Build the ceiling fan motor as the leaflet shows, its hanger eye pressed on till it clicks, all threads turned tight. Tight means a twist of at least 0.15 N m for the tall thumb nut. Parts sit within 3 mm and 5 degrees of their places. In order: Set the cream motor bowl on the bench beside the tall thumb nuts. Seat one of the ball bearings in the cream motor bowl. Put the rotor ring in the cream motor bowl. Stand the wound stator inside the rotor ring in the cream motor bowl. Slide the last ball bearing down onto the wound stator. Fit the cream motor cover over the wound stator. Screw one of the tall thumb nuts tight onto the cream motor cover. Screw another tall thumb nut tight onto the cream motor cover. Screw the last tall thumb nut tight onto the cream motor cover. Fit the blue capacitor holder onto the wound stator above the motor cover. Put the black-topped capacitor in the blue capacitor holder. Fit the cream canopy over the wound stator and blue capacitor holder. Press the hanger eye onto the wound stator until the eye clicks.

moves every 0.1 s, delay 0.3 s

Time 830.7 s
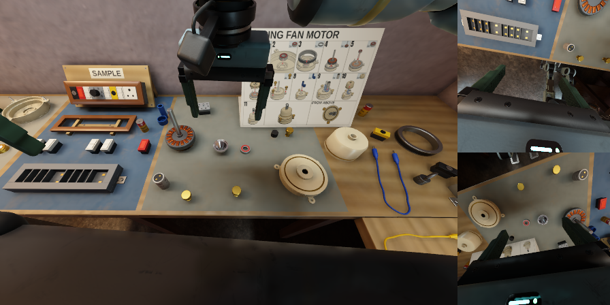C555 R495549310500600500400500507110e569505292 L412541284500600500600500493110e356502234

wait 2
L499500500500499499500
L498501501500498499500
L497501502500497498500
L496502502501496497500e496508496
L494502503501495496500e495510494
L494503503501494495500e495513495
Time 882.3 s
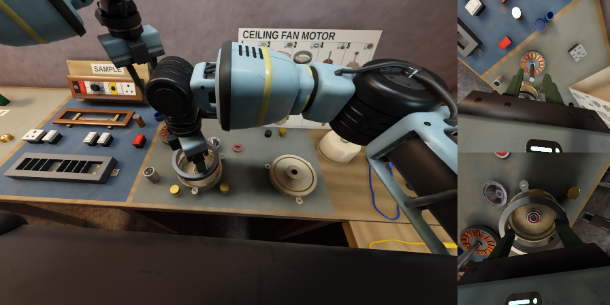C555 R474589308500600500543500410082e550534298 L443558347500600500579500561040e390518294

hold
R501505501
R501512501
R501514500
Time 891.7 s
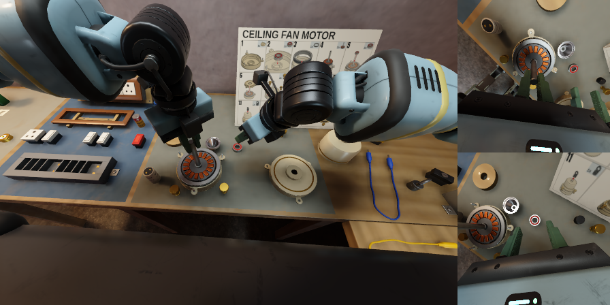C555 R508581325468586539577500564050e601536286 L473571307499600501579500562014e397519298

L500501499499500499522
hold
hold
hold
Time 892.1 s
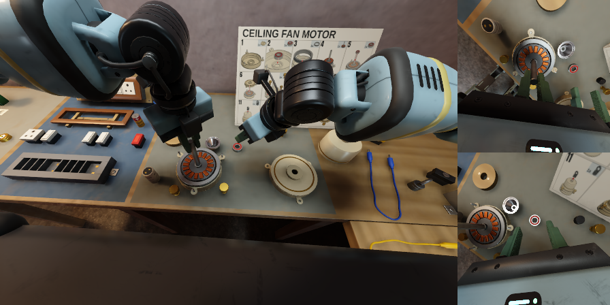C555 R508580325468586539577500564050e601535286 L473571307500600501579500562015e397517298

hold
hold
R498506502 L500492500
R496513505 L499483501
R493521507 L492477506499498500500
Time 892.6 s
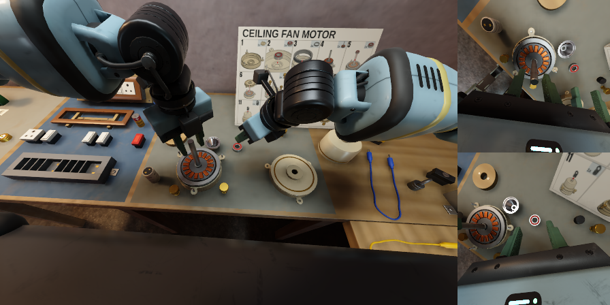C555 R508580325468586539577500564050e601535286 L473571307500600500579500562036e397518298

R492526509 L483477512498496499500
R491528510 L472489519496493497500
R491527509 L464504523495491495500e470510485
R494525506 L460514526495490495500
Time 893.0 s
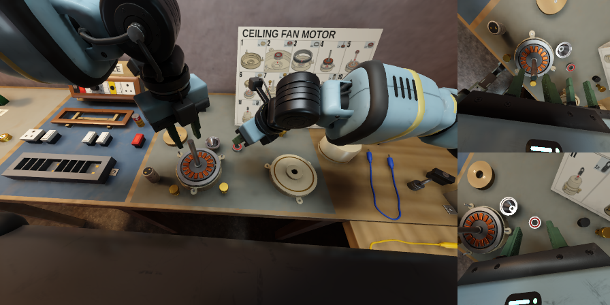C555 R506587327468586539577500564050e599538287 L471564308501600499578500563036e396516297

R497521503 L459517527495490495500
R499516501 L459520527495490495500
R500510501500500500460 L460519527496490495500
R500504500500500500460 L462517526496490495500
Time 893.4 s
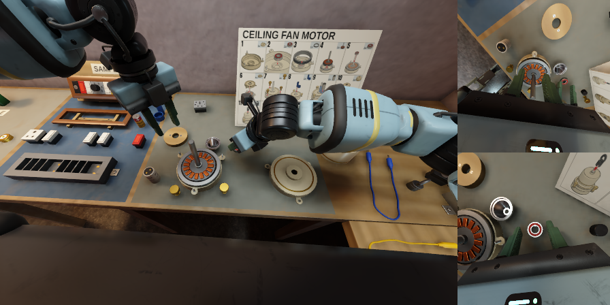C555 R503599330468586539577500564050e595545289 L456566319508599492569500573036e384520291

R500501500500500500460 L466515523496491495500
R500500500500500500466 L475512517498494496500e491505492
L484508511499496498500
L493503506
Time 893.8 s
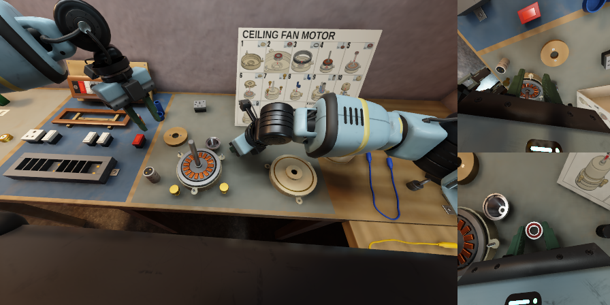C555 R503602330468587539577500564033e594548289 L439574330518598487557500582036e375528285

hold
L500500500500500500500
hold
R500499500
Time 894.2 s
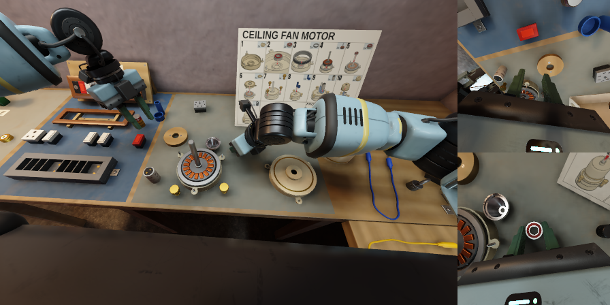C555 R503603331468587539577500564033e594548289 L433577334522597486553500585036e373530283

R500491500
R500481500
R501468500
R500458498500499500500
R493455492500496500500
R486457485500492500500
